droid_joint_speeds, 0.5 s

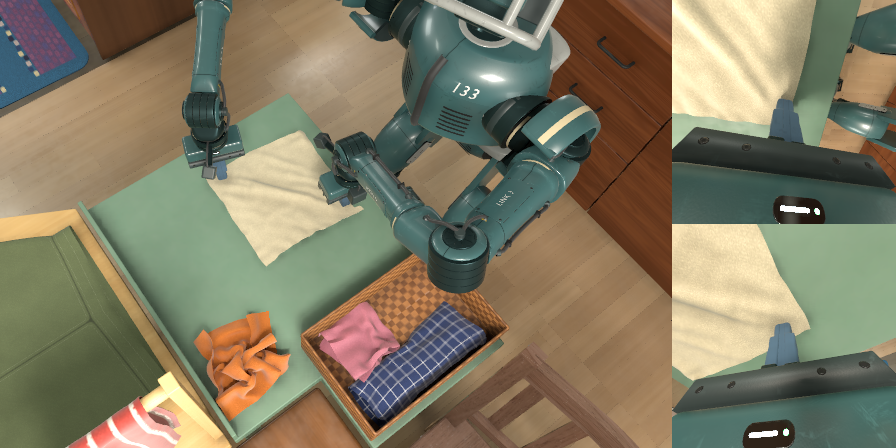R joints 97 45 -107 97 -84 74 -19, 482 -208 14, 0 7 -100, 94 -35 -2, 0. L joints 104 14 -111 118 94 -64 1, 310 -6 14, -1 -6 -100, -99 17 0, 0. Torso joints 247. Base. Camera 734 437 1212, -28 -31 -91, -79 61 4

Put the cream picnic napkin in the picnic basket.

[-0.02, -0.05, 0.02, -0.15, 0.03, 0.02, -0.10, 1.00, 0.00, 0.01, 0.00, 0.01, 0.00, 0.00, 0.00, 1.00, 0.000, 0.000, 0.000, 0.000]
